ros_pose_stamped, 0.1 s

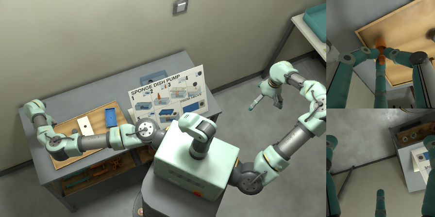R 482 -173 1140, 0 0 -100, 0 100 0, 142, tips 0 -82 147, 71 41 147, -71 41 147. L -29 761 879, 0 0 -100, 85 -53 0, 8, tips 0 14 145, 10 -5 144, -10 -5 144. Base. Camera -441 -21 2477, 44 17 -88, 43 -90 4
right_pose: {position: {x: 0.4822, y: -0.1728, z: 1.1403}, orientation: {x: 0.000, y: -1.000, z: 0.001, w: 0.001}}
right_gripper: {position: 0.1421}
right_thumb: {thumb_x: 0.0000, thumb_y: -0.0818, thumb_z: 0.1467}
right_index: {index_x: 0.0707, index_y: 0.0408, index_z: 0.1467}
right_middle: {middle_x: -0.0707, middle_y: 0.0408, middle_z: 0.1467}
left_pose: {position: {x: -0.0294, y: 0.7613, z: 0.8787}, orientation: {x: 0.874, y: 0.486, z: -0.001, w: 0.000}}
left_gripper: {position: 0.0082}
left_thumb: {thumb_x: 0.0000, thumb_y: 0.0143, thumb_z: 0.1449}
left_index: {index_x: 0.0096, index_y: -0.0054, index_z: 0.1442}
left_middle: {middle_x: -0.0096, middle_y: -0.0054, middle_z: 0.1442}
base: {forward: 0.0000, left: 0.0000, turn_left: 0.000}

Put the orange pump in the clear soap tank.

right_pose: {position: {x: 0.4820, y: -0.1728, z: 1.1404}, orientation: {x: 0.000, y: -1.000, z: 0.000, w: 0.000}}
left_pose: {position: {x: -0.0294, y: 0.7614, z: 0.8788}, orientation: {x: 0.874, y: 0.486, z: -0.001, w: 0.000}}
left_gripper: {position: 0.0000}
left_thumb: {thumb_x: 0.0000, thumb_y: -0.0024, thumb_z: 0.1355}
left_index: {index_x: -0.0105, index_y: 0.0064, index_z: 0.1291}
left_middle: {middle_x: 0.0105, middle_y: 0.0064, middle_z: 0.1291}
base: {forward: -0.0001, left: 0.0002, turn_left: 0.000}
